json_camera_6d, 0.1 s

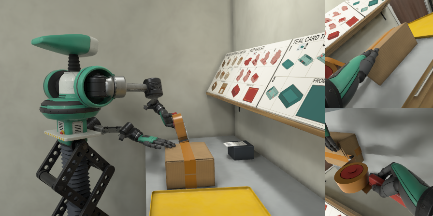R 90 76 1598, 79 1 -62, 6 99 9, 15, tips 21 31 124, 20 64 127, 4 59 124, -12 51 120, -27 56 109. L -24 249 1366, 43 90 -3, -82 41 41, 30, tips 55 -104 74, 27 -144 97, 4 -153 101, -18 -145 97, -40 -123 86. Base. Camera 503, -6 -99 -14
{"right": {"position": [0.090, 0.076, 1.598], "rotation": [-0.614, 0.107, -0.782, 0.061, 0.994, 0.088], "gripper": 0.015, "thumb": [0.021, 0.031, 0.124], "index": [0.020, 0.064, 0.127], "middle": [0.004, 0.059, 0.124], "ring": [-0.012, 0.051, 0.120], "little": [-0.027, 0.056, 0.109]}, "left": {"position": [-0.024, 0.249, 1.366], "rotation": [-0.383, 0.159, -0.910, -0.815, 0.405, 0.414], "gripper": 0.030, "thumb": [0.055, -0.104, 0.074], "index": [0.027, -0.144, 0.097], "middle": [0.004, -0.153, 0.101], "ring": [-0.018, -0.145, 0.097], "little": [-0.040, -0.123, 0.086]}, "base": [0.000, 0.000, 0.000]}

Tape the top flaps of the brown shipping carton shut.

{"right": {"position": [0.093, 0.103, 1.611], "rotation": [-0.614, 0.014, -0.789, 0.070, 0.997, -0.037], "gripper": 0.000, "thumb": [0.012, 0.059, 0.112], "index": [0.020, 0.041, 0.118], "middle": [0.004, 0.054, 0.122], "ring": [-0.012, 0.051, 0.121], "little": [-0.027, 0.056, 0.109]}, "left": {"position": [-0.025, 0.259, 1.370], "rotation": [-0.377, 0.157, -0.913, -0.839, 0.360, 0.408], "gripper": 0.015, "thumb": [0.056, -0.103, 0.075], "index": [0.027, -0.139, 0.101], "middle": [0.004, -0.141, 0.113], "ring": [-0.018, -0.142, 0.100], "little": [-0.039, -0.122, 0.086]}, "base": [0.000, 0.000, 0.000]}
